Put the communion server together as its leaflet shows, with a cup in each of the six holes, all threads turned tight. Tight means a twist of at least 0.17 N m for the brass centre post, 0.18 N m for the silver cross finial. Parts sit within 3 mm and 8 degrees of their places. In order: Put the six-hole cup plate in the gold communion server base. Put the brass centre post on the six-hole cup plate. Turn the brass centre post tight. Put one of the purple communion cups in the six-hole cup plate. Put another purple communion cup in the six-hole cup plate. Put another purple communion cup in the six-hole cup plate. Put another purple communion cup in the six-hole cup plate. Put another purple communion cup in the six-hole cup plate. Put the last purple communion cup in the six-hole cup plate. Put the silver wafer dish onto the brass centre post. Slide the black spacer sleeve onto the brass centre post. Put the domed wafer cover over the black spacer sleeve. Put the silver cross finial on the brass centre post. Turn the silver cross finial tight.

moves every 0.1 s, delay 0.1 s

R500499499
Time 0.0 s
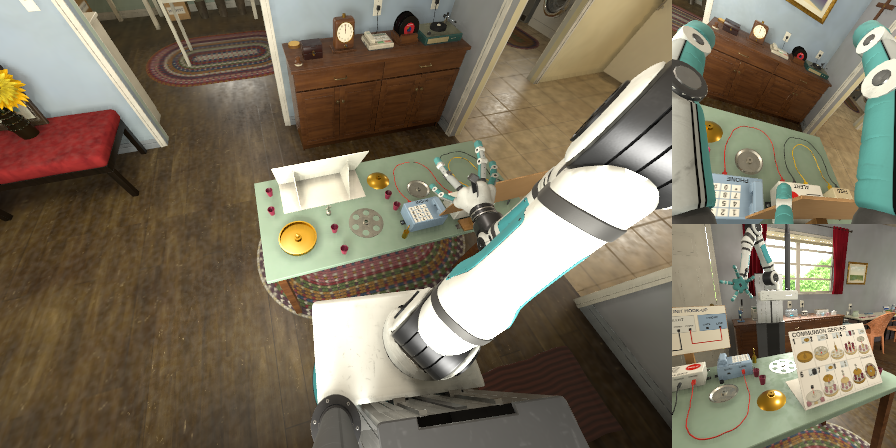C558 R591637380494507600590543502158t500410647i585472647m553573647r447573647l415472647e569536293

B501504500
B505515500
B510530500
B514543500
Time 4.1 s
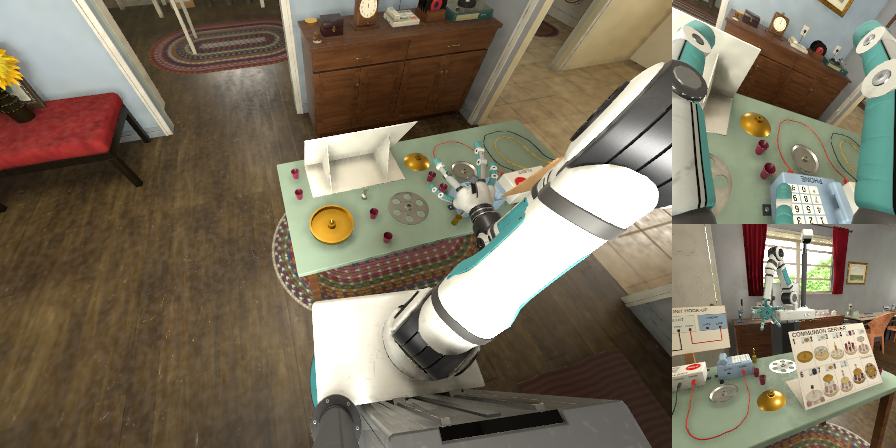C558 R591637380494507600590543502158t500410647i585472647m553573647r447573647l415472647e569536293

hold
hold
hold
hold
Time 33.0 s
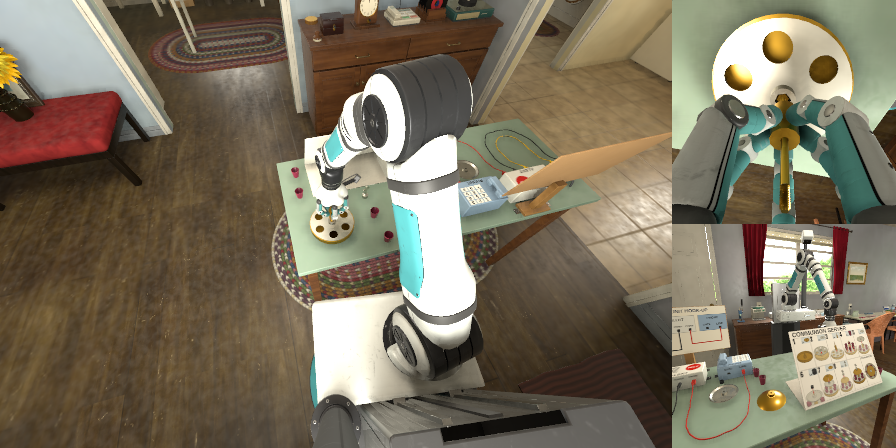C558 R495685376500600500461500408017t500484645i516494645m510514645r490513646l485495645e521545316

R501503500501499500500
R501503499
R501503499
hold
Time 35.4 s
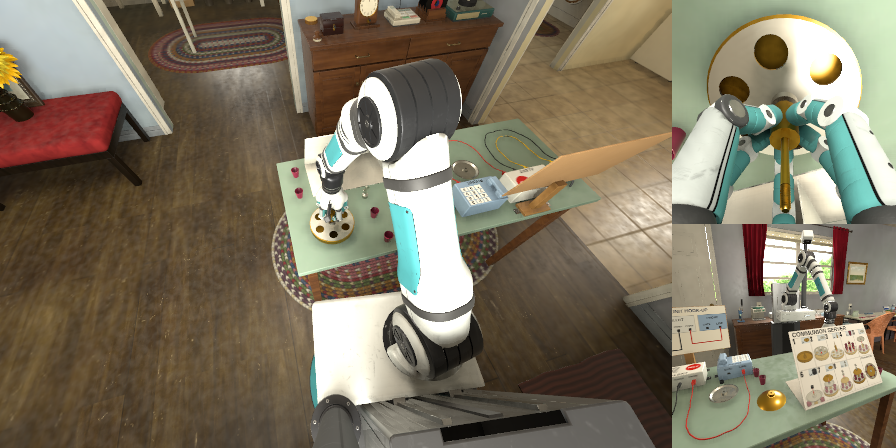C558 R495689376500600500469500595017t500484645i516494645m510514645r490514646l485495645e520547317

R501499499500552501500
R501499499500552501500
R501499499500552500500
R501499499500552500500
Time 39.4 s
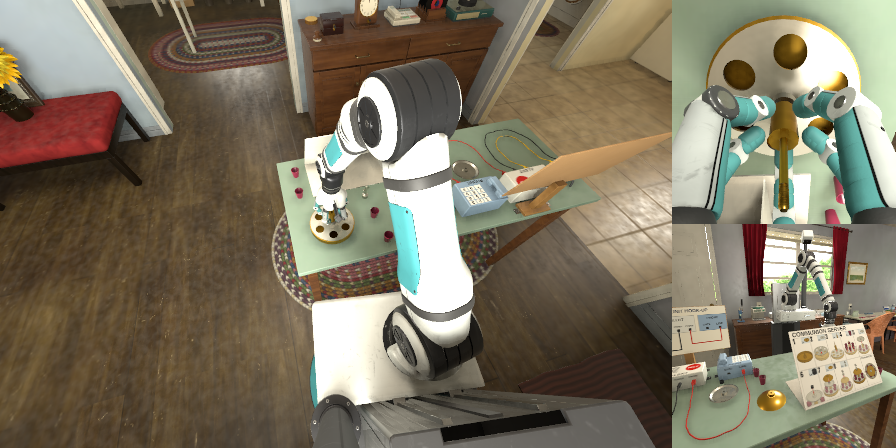C558 R495689376500600500419500559035t500474646i525492646m515520646r485520647l475492647e520547317

R501499500501447500500
R501499500501447500500
R501499499500447500500
R501499499500448500500
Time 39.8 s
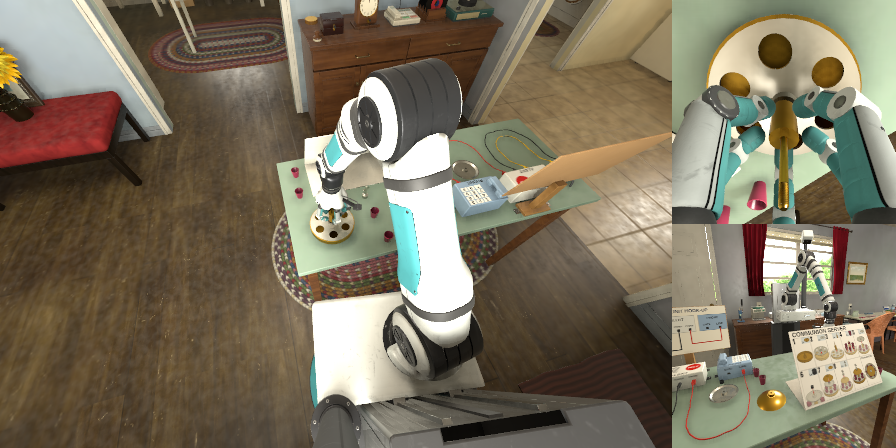C558 R495689376500600500403500475035t500474646i525492646m515520646r485520647l475492647e520547317

R501499499500448500500
R501499499500447500500
R501499499501447500500
R501499499501448500500l501500500
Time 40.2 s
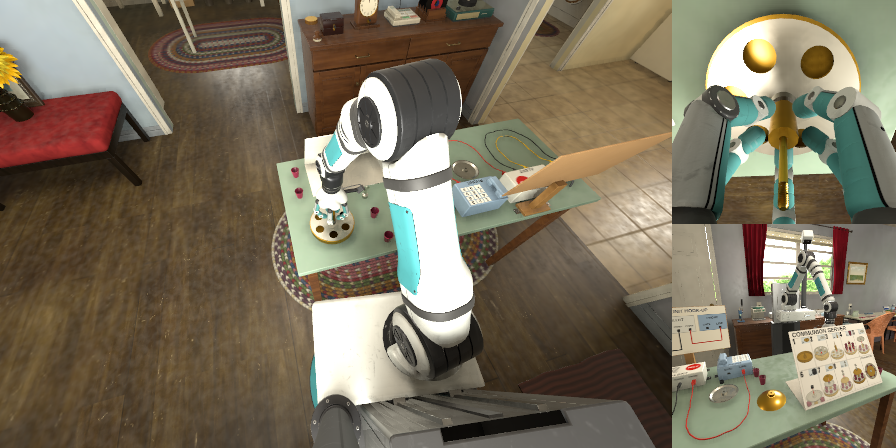C558 R495689376500600500449500414035t500474646i525492646m515520646r485520647l475492647e520547317

R501499499500448500500t500504500i497501500m498497500r503497500l504502500
R501498499500448500500t500507500i494502500m496494500r505494500l507503500
R501499499500463500500t500510500i491503500m494492500r506492500l510503500
R501499499500484500500t500504500i491503500m497496500r503495500l506502500
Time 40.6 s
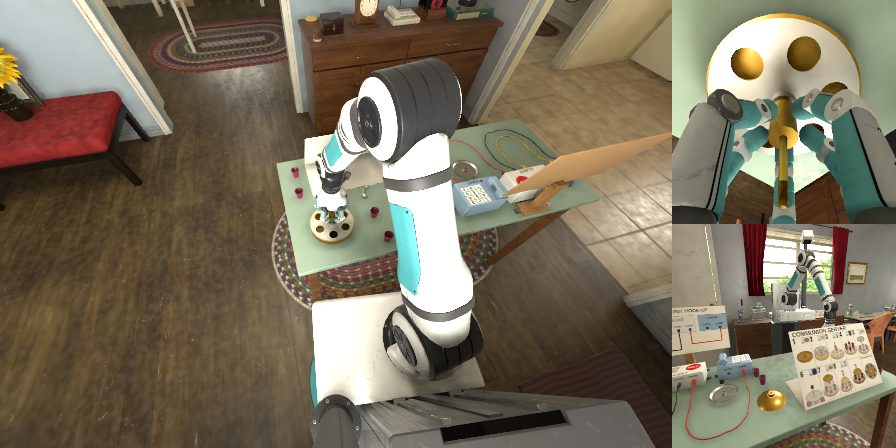C558 R495689376500600500516500401023t500480647i520493646m512516647r489516647l481494647e520547317

Rt500499500i496502500m497496500r503496500l505501500
Rt500503498i499501499m498497498r502497498l504501498
Rt500510495i490503494m493490493r507490493l513504493
R501500499500516500500t500517492i481506488m488483488r512483487l521507487
R501499499500537500500t500519490i477508485m486480484r514480484l525509483
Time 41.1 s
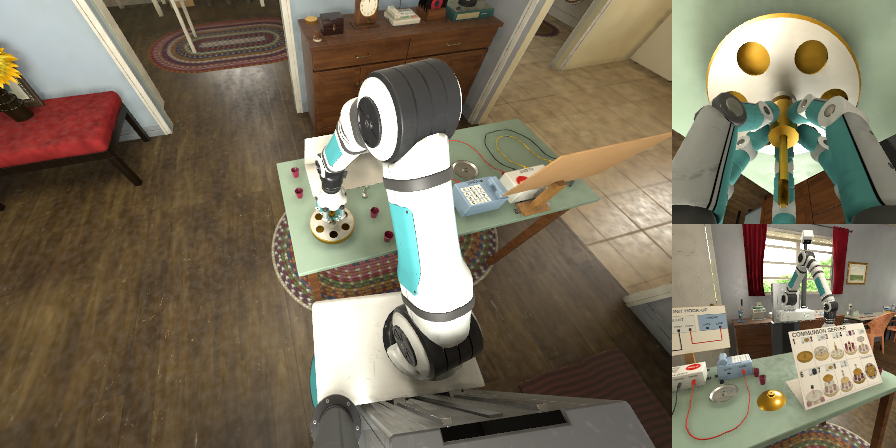C558 R495689376500600500516500401019t500481646i517494646m510514646r491514647l484494647e520547317

R501499499500550500500m486480485r513480485l524508484
R501499499500553500500
R501498499500554500500
R501498499500554500500m487480485
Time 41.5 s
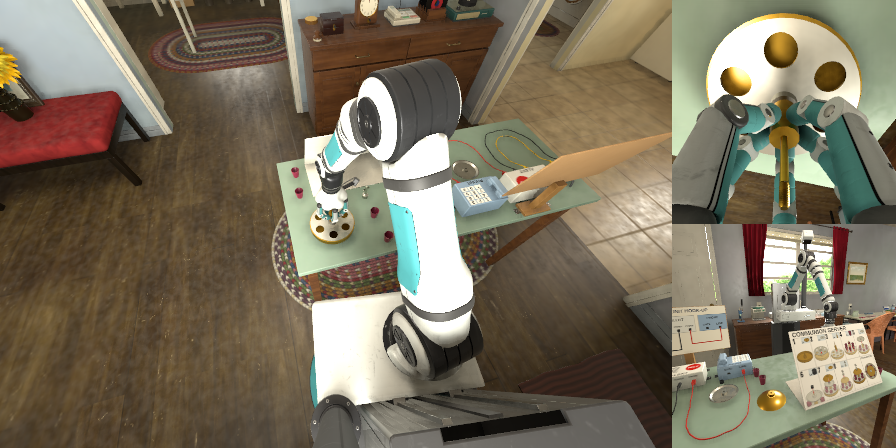C558 R495689376500600500447500415018t500482646i516495646m509514646r491513646l484495647e520547317

R501499499500554500500
R502499498500554500500
R501498498500554500500
R501498498500553500500
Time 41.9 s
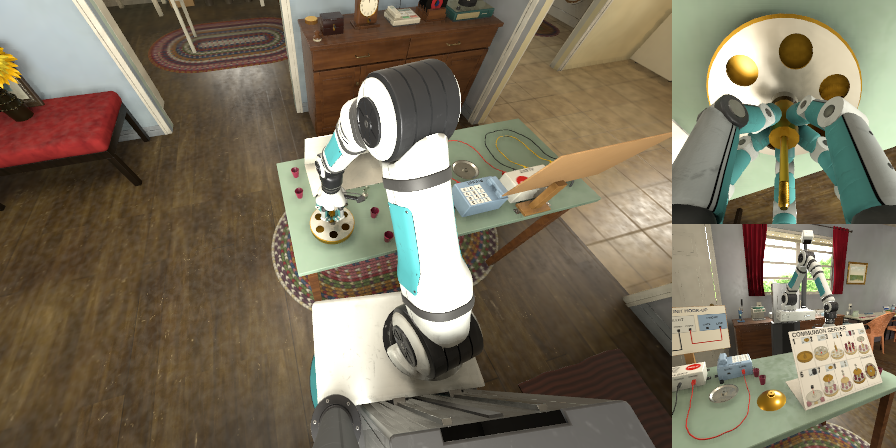C558 R495689376500600500402500480018t500482646i516495646m509514646r491514646l484495647e520547317

R501499498500553501500
R501498498500554501500
R501498498500554500500
R501499498500554500500
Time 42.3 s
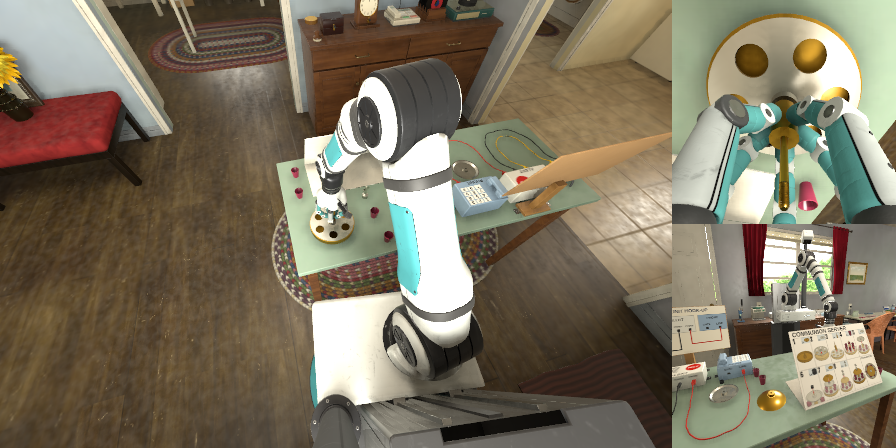C558 R495689376500600500417500556018t500482646i516495646m509514646r491514646l484495647e520547317

R501499498500554501500
R501498498500553501500
R501498498499553500500i478506486m488479485r512479485l523508484
R500499499499554500500
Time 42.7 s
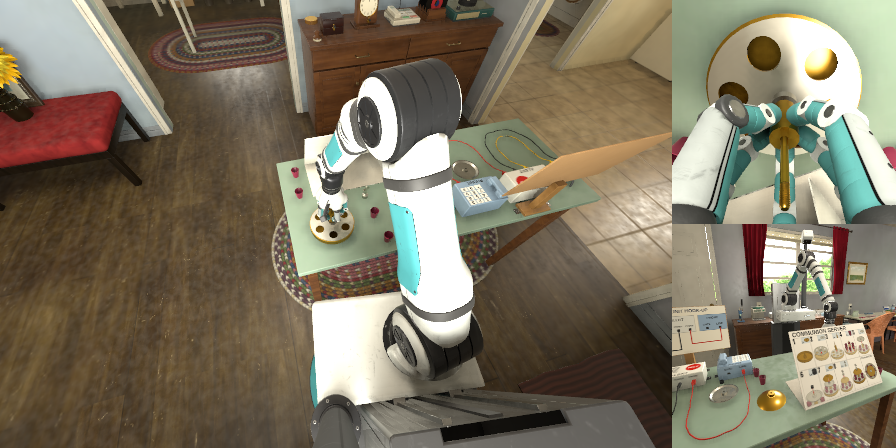C558 R495689376500600500481500598018t500483646i516495646m509514646r491514646l484495647e520547317

R500499499500554501500
R501498498501554501500
R500498499500554500500
R500499499500553500500
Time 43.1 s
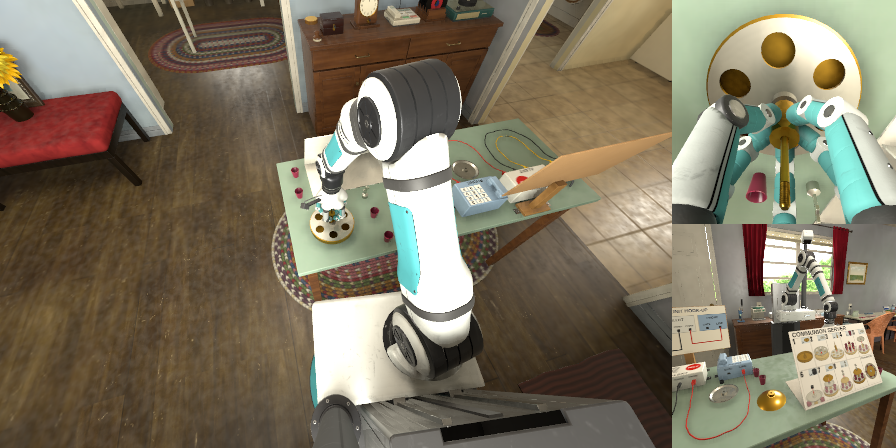C558 R495689376500600500558500582018t500483646i516495646m510514646r491514646l485495647e520547317

R500498499500553500500
R500498499500554501500
R500499499500554501500
R501498499500554500500
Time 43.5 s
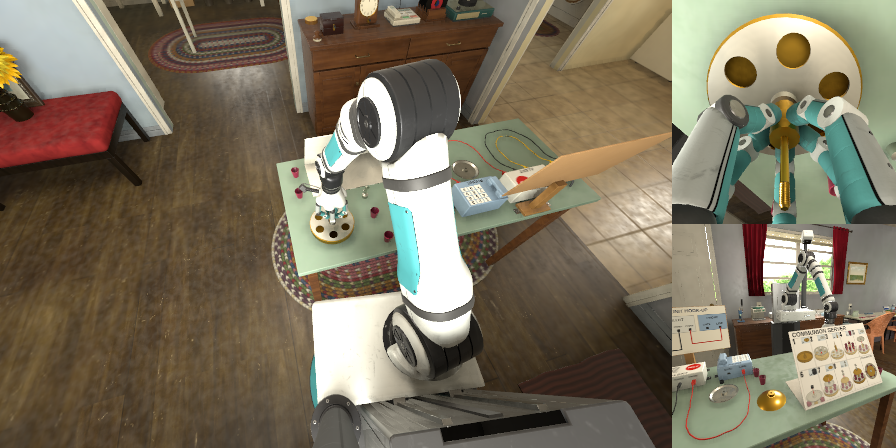C558 R495689376500600500599500516018t500483646i516495646m510514646r491514646l485495647e520547317

R501498499500554500500
R500499499501553500500t500510495i487504493m493488493r506488493l513505492
R501498499500553500500t500501499i499501499m499499499r501499499l501501499
R501498499500546500500t500499500i501500500m500501500r500501500l499500500
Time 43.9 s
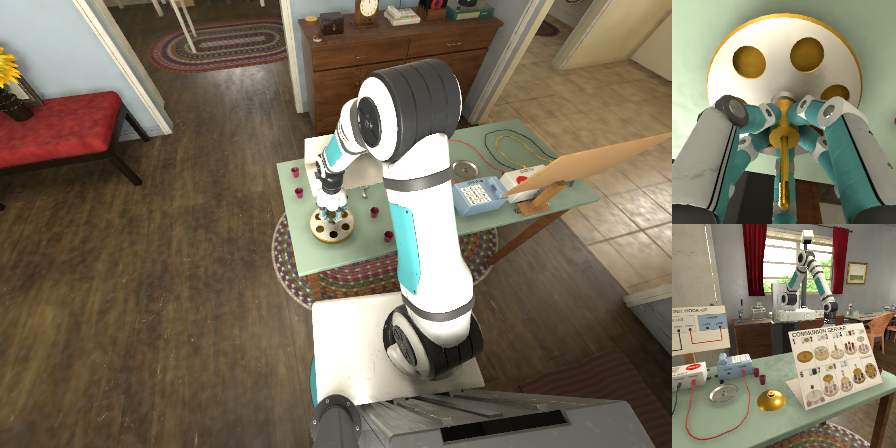C558 R495689376500600500581500441018t500482647i517494646m510514646r491514646l484495647e520547317

R501499500500526500500m500501500r499501500
Rt500500499
R501499499t500500499i500500499m500501499r499500499l500500499
Rt500496499i504499499m502503499r497503499l496498499
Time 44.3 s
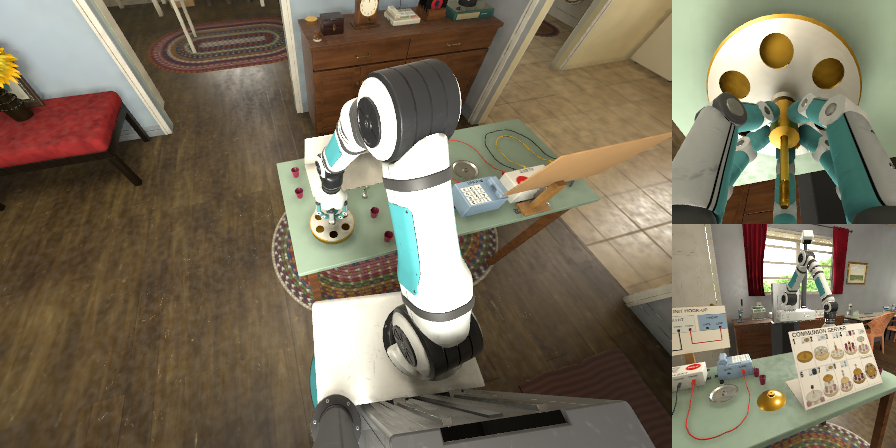C558 R495689376500600500557500418022t500480647i518494647m511516647r490516647l482495647e520547317

Rt500493499i507498499m505506499r494506499l492497499
Rt500494500i507498500m504505500r495505500
Rt500497501i504499501m503503501r497503501l496498501
R501499500500492500500t500500501i501500501
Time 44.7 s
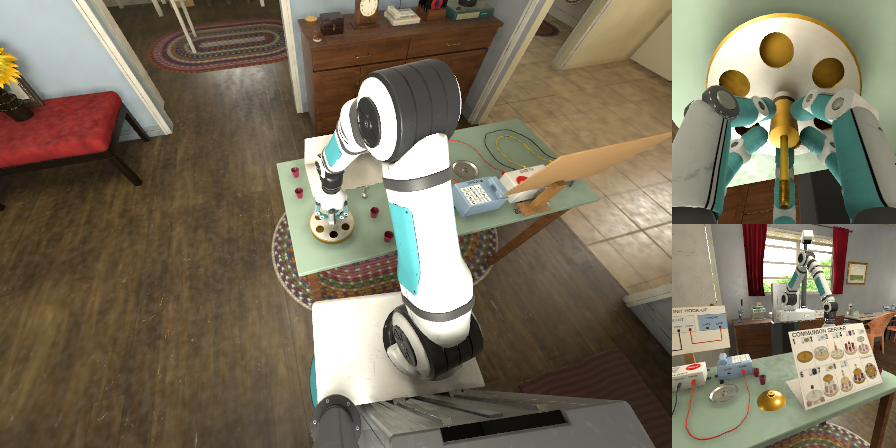C558 R495689376500600500558500418035t500474646i524492646m514520646r486520646l476492646e520547317

R501499500500472500500
R501499499500455500500
R501499499500448500500
R501499499500447500500
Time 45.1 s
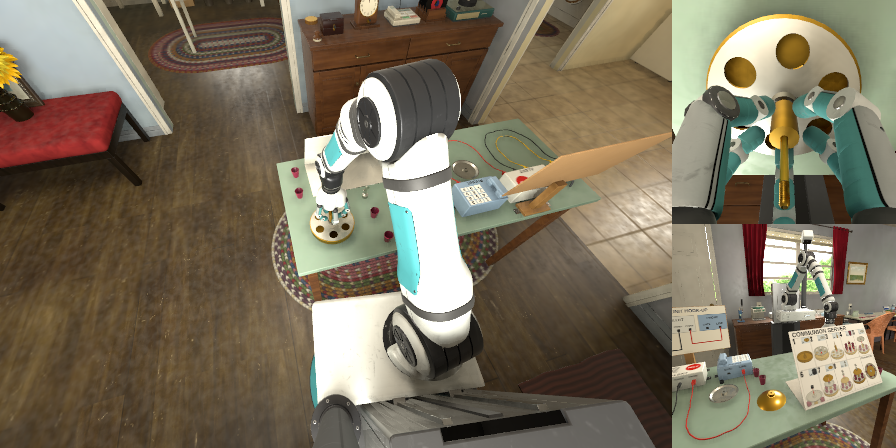C558 R495689376500600500588500453035t500474647i525492646m515521647r485521647l475492647e520547317

R501499499500448500500
R501499499500448501500
R501499499500447501500
R501499500500447500500
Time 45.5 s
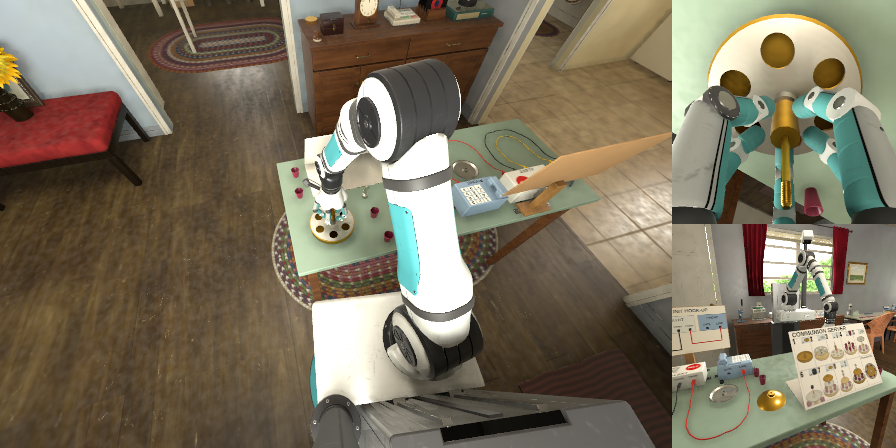C558 R495689376500600500596500529035t500474647i525492646m515521647r485521647l476492647e520547317

R501499500500448500500
R501499499500448500500
R501499499500447500500
R501499499500447500500
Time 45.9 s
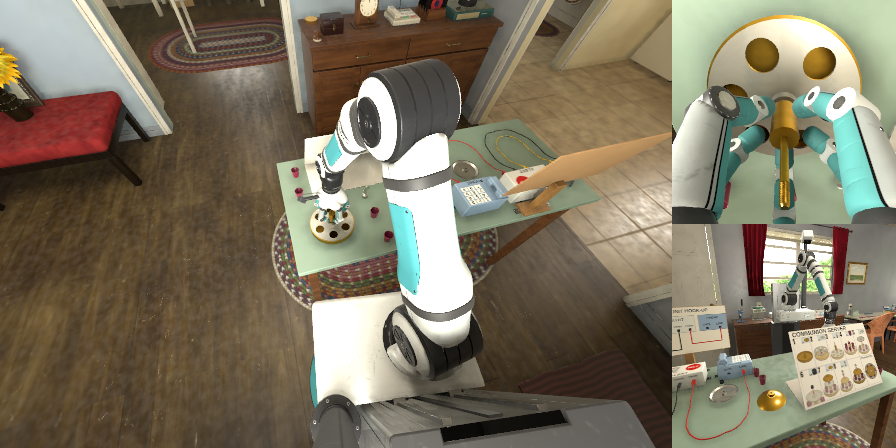C558 R495689376500600500548500588035t500474647i525492646m515521647r485521647l476492647e520547317

R501499499500448500500
R501499499500448500500
R501499499500447500500
R501499499500447500500
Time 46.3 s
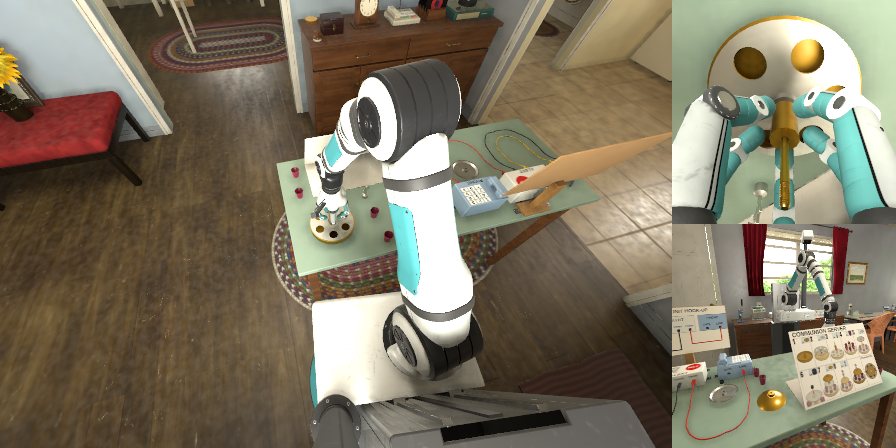C558 R495689376500600500482500598035t500474647i525492646m515521647r485521647l476492647e520547317

R501499499500448500500
R501499500500448500500
R501499500500447500500
R501499499500447500500
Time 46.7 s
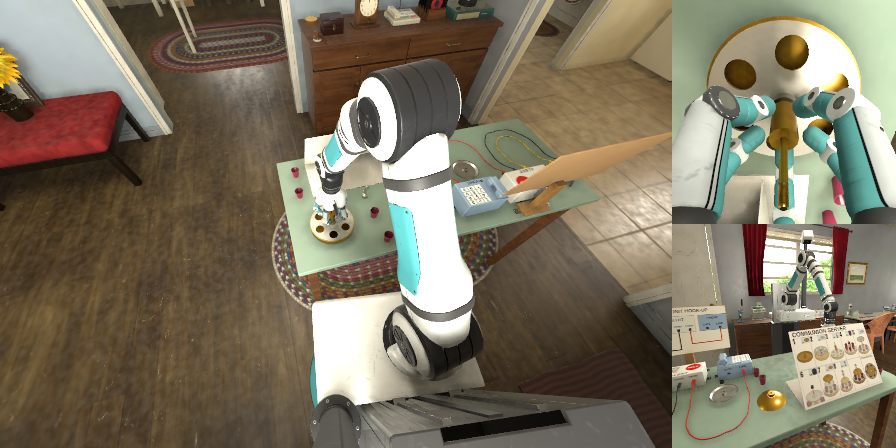C558 R495689376500600500413500548035t500474647i525492646m515521647r485521647l476492647e520547318

R501499499500448500500
R501499499500448500500
R501499499500447500500
R501499499500447500500
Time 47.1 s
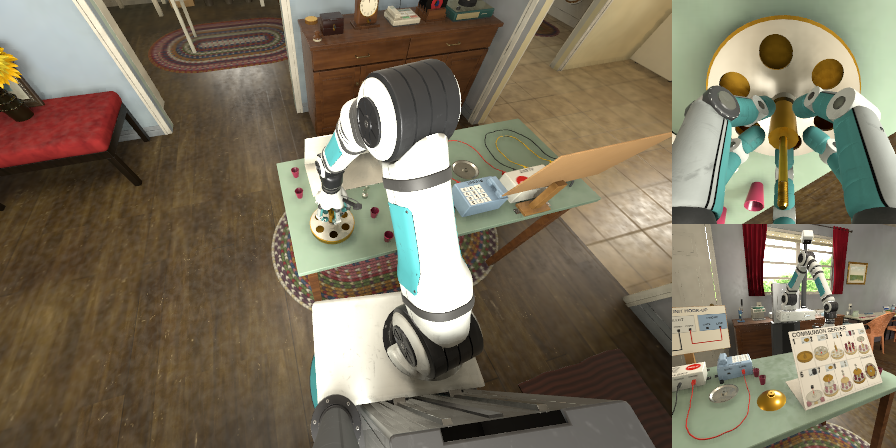C558 R495689376500600500402500482035t500474647i525492646m515521647r485521647l476492647e520547317

R501499499500448500500
R501499499500448501500
R501499499500447501500
R501499500501447500500t500503500i498501500m498497500r501497500l503502500
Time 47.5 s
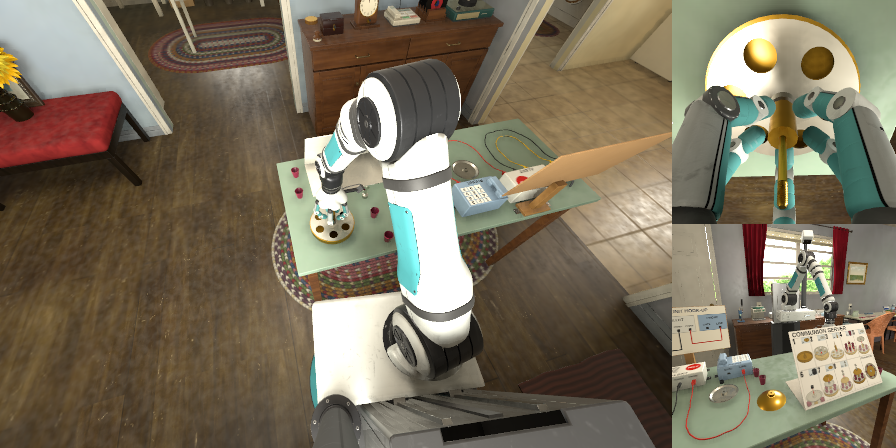C558 R495689376500600499451499413035t500474647i525492646m515521647r485521647l476492647e520547317

R501498500501448500500t500507500i494502500m496495500r503495500l507503500
R501498499500456500500t500510500i491503500m494492500r505492500
R501499499500476500500t500505500i495501500m497495500r503496500l506502499
R501500499500492500500t500503500i495502500m496495500r504495500l506502500
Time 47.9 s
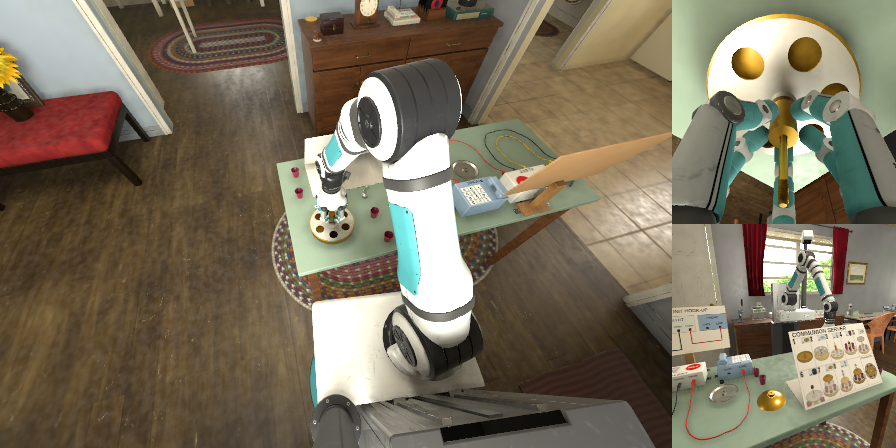C558 R495689376500600500517500401023t500481647i519494647m511516647r488516647l481494647e520547317

Rt500504498i497501498m498497498r502497498l505501498
Rt500510495i488504493m492489493r508490493l513504493
R501500499500509500500t500516491i480506487m487483486r512483487l521507486
R501499499500529500500t500518489i477507485m486481484r514481485l524508483
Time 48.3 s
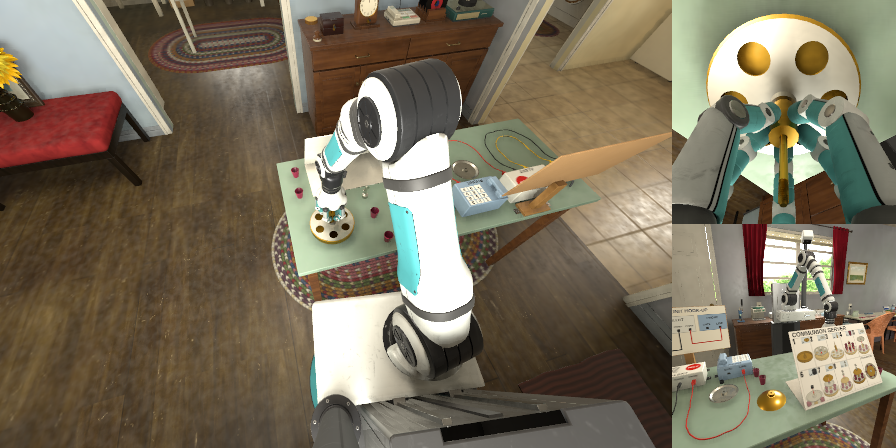C558 R495689376500600500518500402018t500482647i517495646m510514647r490514646l483495647e520547317

R501499499500546500500r513482486l523507485
R501498499500553501500i478506486m486482486l523505485
R501498499500554500500t500517490
R501498499500554500500
